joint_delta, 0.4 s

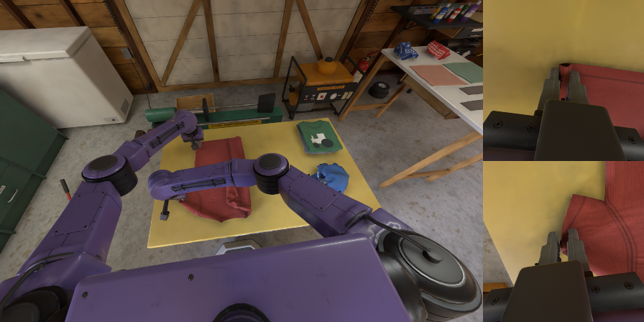R joints 68 -20 80 63 -92 -88 115, 390 222 18, 17 8 -98, 0 -100 -8, 15. L joints 74 14 85 44 -79 -76 54, 670 147 16, 17 -1 -98, 0 -100 1, 15. Torso joints 786. Base. Head -8 58. Camera 117 -10 688, 53 -7 -85, -14 -99 0

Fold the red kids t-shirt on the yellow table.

R500508497508498505500490 L500494499495501501501490
